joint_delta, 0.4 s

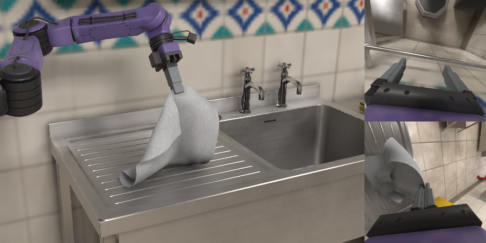R joints 101 11 -101 99 -159 96 -51, 139 -669 288, -53 -9 -84, -85 0 53, 2. L joints 137 -7 41 56 11 -104 70, 554 -6 350, 0 0 -100, 0 100 0, 94. Torso joints 840. Camera -1068 -110 683, 85 -40 -34, -43 -90 0

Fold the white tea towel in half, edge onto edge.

R607548371501484510374501
